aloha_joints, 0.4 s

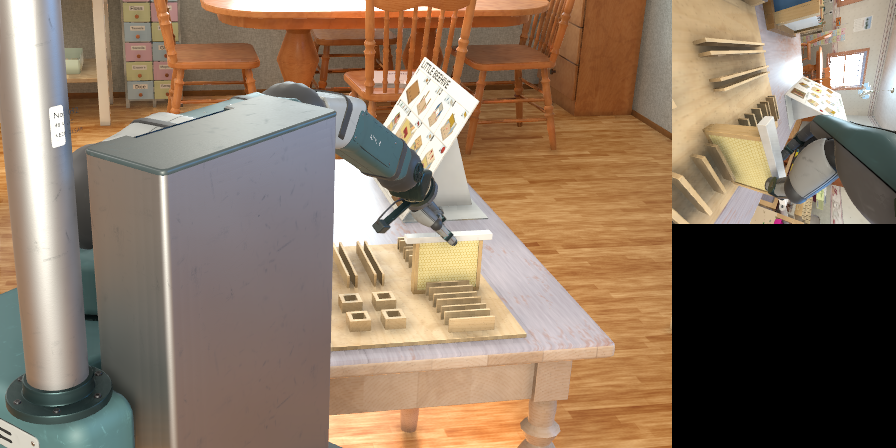R joints 84 83 38 5 -55, 123 -828 119, -45 -48 -76, 73 -69 0, 17, tips 15 24 124, 15 69 125, 7 44 74. Torso joints 716. Base. Camera -699 660 804, 54 -76 -37, -81 -59 2
[1.471, 1.455, 0.670, 0.093, -0.963, 0.18, 0.015, 0.024, 0.124, 0.015, 0.069, 0.125, 0.007, 0.044, 0.074, 0.716, 0.000, 0.000, 0.000]

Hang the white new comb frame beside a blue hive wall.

[1.471, 1.456, 0.668, 0.093, -0.963, 0.15, 0.015, 0.028, 0.124, 0.015, 0.066, 0.125, 0.007, 0.044, 0.074, 0.716, 0.000, 0.000, 0.000]
